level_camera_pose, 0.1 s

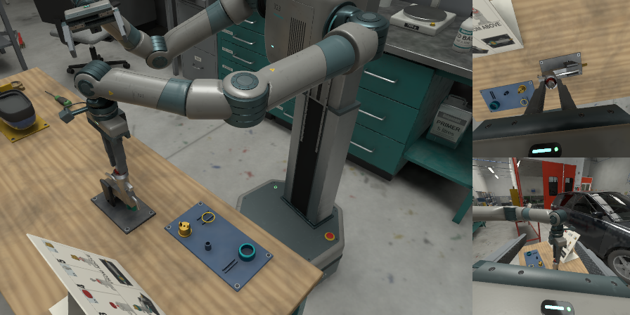R -365 425 947, 38 19 -91, -92 15 -35, 128. L -314 677 744, 0 100 0, -69 0 72, 30. Base. Camera 889, 0 66 75, 100 -1 0
R409606487538519409408515465128 L422669436500600500431500572030 B500500500

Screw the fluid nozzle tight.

R409606487538519409408516465128 L421669436501600500401501516030
